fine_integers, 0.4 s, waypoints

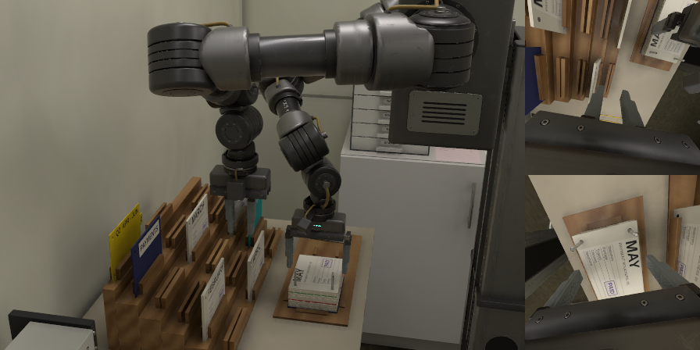R 270 7 86, 1 0 -100, 100 2 1, 110. L 407 137 227, 0 0 -100, -100 -2 0, 29. Base. Camera 101 1290 830, 21 -90 -38, -98 -22 0
27047,677,8592,22009,22378,78,11000,40709,13699,22736,22435,-21929,32,2851,0,0,0

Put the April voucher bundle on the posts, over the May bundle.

29307,-2471,15693,21721,22642,411,11000,40697,13698,22747,22435,-21929,42,2851,0,1,-5
